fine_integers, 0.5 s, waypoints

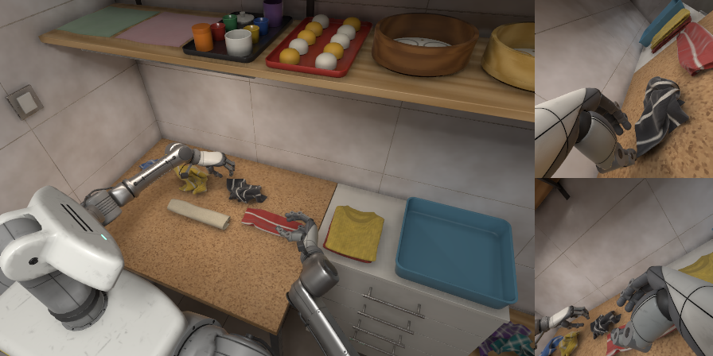R 564 -123 991, 26 92 -30, 96 -27 0, 35, tips 14 25 134, 26 76 135, 7 76 135, -11 43 71. L 804 248 867, 33 -14 -93, -47 83 -29, 30, tips 15 -27 134, 25 -73 135, 7 -74 135, -11 -43 71. Base. Camera -23 -374 1806, 64 33 -69, 41 -91 -5
56397,-12288,99061,-16582,-12546,-12161,3512,1435,2500,13425,2591,7616,13518,665,7648,13515,-1072,4349,7096,80405,24797,86740,-7705,27290,-3296,3024,1472,-2719,13416,2539,-7333,13539,683,-7394,13526,-1051,-4347,7110,0,0,0

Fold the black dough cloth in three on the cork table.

56402,-12292,99062,-16583,-12548,-12159,3495,1423,2521,13419,2601,7632,13532,667,7653,13511,-1075,4351,7036,80562,24196,82287,-7710,27295,-3296,3012,1445,-2652,13410,2543,-7397,13542,688,-7431,13530,-1060,-4334,7094,6,0,1
